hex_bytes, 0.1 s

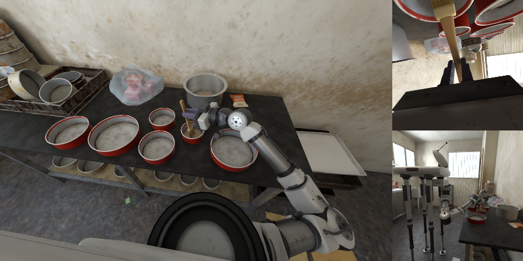R -38 394 428, -81 32 49, -51 3 -86, 17. Base. Head 8 50. Camera 1327, 0 77 64, 100 0 0

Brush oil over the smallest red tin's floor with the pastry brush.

7E37D98568077E57EDE3F800800800800800
